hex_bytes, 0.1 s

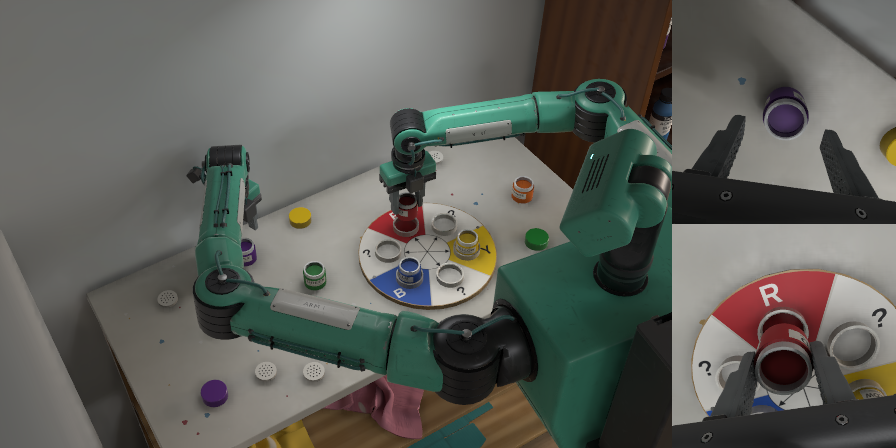R 94 1377 1349, 0 100 0, 93 0 38, 46. L -264 1386 1280, 0 100 0, 61 0 79, 68. Base. Camera 1465, -3 73 68, 100 4 0

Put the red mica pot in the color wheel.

7FF7F7873800800800A947F980086E800800800623800800800
